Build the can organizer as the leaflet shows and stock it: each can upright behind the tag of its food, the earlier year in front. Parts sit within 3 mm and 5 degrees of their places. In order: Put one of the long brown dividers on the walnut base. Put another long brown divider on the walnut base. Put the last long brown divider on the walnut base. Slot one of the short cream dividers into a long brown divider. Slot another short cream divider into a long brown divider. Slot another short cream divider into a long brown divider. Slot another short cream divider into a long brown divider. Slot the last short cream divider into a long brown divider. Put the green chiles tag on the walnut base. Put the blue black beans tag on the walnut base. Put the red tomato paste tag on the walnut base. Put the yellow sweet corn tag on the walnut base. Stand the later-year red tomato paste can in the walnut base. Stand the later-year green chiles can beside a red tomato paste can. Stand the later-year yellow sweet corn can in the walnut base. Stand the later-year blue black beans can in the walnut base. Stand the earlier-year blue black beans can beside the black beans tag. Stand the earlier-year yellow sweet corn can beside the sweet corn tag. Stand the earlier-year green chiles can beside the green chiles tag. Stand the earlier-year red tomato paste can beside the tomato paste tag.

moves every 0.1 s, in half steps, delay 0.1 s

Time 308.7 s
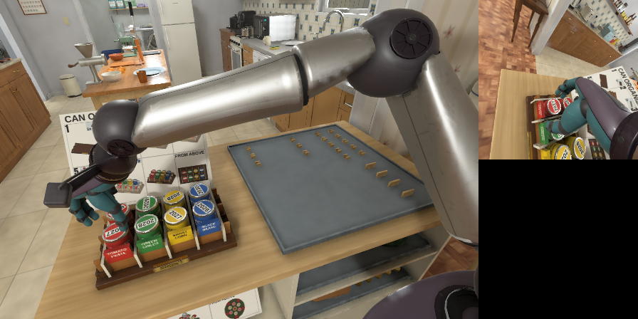C534 R434586321500600501404499529062t515508624i524585625m506585626r490541565l479539560e549517323

R574452395e559442450
R567474406
R557488419
R543494441
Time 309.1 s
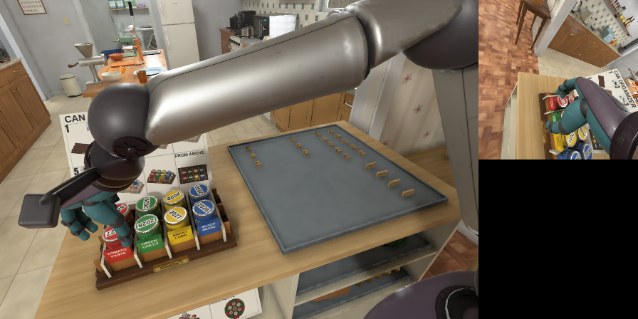C534 R444580307500600501404499529062t515508624i524585625m506585626r490540566l479539560e557509315

R528498463
hold
hold
hold
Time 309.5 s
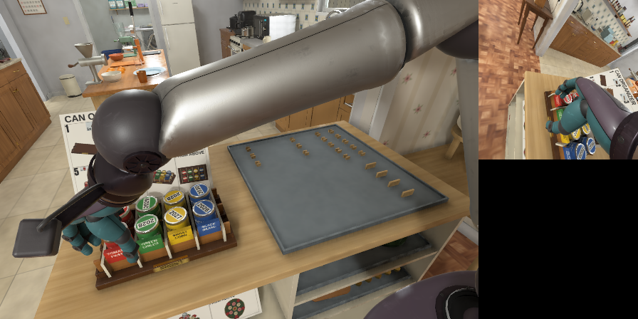C534 R447580302500600501404500529062t515508624i524585625m506585626r490540566l479539560e559507313

hold
hold
hold
hold
